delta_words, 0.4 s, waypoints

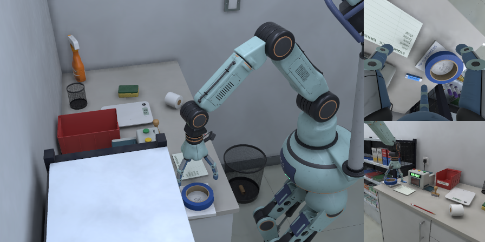R 28 1079 1157, 0 100 -1, 24 -1 -97, 138, tips 0 -77 147, 67 39 147, -67 38 147. Camera 2048, -1 59 81, 100 2 0

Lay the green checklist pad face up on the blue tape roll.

R left 18 down 18 away 123 ccw 1 open 1t500500500i500500500m500500500
